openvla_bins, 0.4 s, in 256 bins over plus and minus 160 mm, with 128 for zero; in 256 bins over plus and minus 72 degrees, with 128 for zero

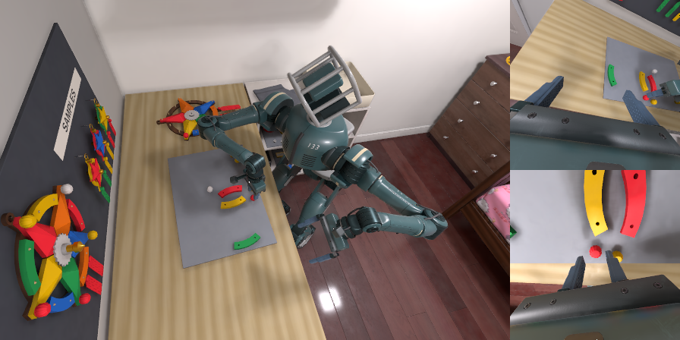R -8 99 1185, -4 59 81, -50 -71 49, 38. L 174 240 908, -79 44 42, -23 -86 46, 110. Base. Camera 1077, 5 -59 -81

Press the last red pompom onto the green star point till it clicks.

128 140 147 128 128 128 89 128 128 128 128 128 128 255 128 128 128
